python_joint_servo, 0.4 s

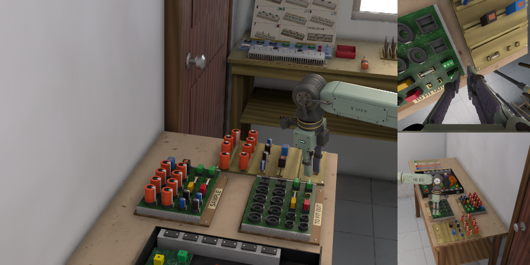R joints -41 110 88 98 56 91 5, 675 -119 72, -21 -11 -97, -86 -44 24, 14. Torso joints 566. Base. Camera 1544 939 809, -40 -81 -43, -90 44 3
arm.servo_j([-0.709, 1.915, 1.527, 1.704, 0.981, 1.588, 0.096])
arm.gripper.move(0.014)
torso.move(0.566)
base.move(0.000, 0.000, 0.000)

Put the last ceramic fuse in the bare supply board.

arm.servo_j([-0.858, 1.897, 1.446, 1.953, 0.993, 1.345, -0.740])
